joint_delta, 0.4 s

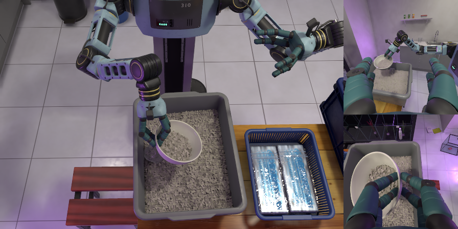R joints 77 15 -48 84 -138 98 -47, 634 -68 1085, 61 9 -79, 7 -100 -6, 0, tips 18 -9 130, 19 6 130, -19 4 129, -19 -9 129. L joints 35 44 21 105 -57 91 -122, 424 266 1226, 24 -97 -7, -97 -24 -3, 112, tips 19 66 131, 19 -66 131, -19 -66 131, -19 66 131. Torso joints 642. Camera 1027 -25 1921, -50 1 -87, 1 100 0

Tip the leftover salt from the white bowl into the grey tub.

R594488308489451471458500t500528482i500464471m500468475r500532477 L499500501501500500500500
